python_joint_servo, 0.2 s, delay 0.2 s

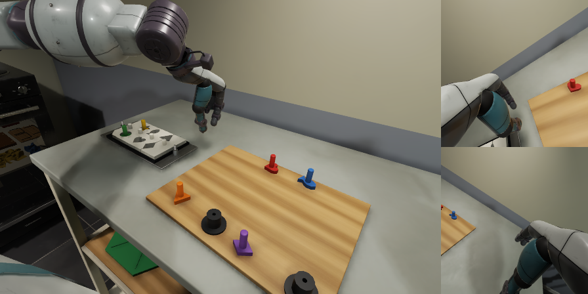R joints 10 66 83 126 80 -114 25, 383 -623 232, 0 0 -100, 94 -34 0, 119, tips 21 -14 152, 30 130 154, 6 130 155. L joints 138 27 -91 113 65 -78 74, 712 -91 99, 1 1 -100, -96 27 -1, 11, tips 21 -36 153, 23 -81 154, 9 -54 92. Torso joints 278. Camera 175 -281 362, 83 24 -51, 29 -96 3
right.servo_j([0.176, 1.159, 1.451, 2.198, 1.393, -1.996, 0.435])
right.gripper.move(0.119)
right.move_thumb(0.021, -0.014, 0.152)
right.move_index(0.030, 0.130, 0.154)
right.move_middle(0.006, 0.130, 0.155)
left.servo_j([2.409, 0.471, -1.594, 1.964, 1.139, -1.363, 1.286])
left.gripper.move(0.011)
left.move_thumb(0.021, -0.036, 0.153)
left.move_index(0.023, -0.081, 0.154)
left.move_middle(0.009, -0.054, 0.092)
torso.move(0.278)

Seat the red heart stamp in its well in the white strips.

right.servo_j([0.177, 1.158, 1.451, 2.199, 1.393, -1.995, 0.436])
left.servo_j([2.408, 0.283, -1.588, 1.868, 1.137, -1.373, 1.333])
left.move_thumb(0.021, -0.035, 0.153)
left.move_middle(0.009, -0.054, 0.093)
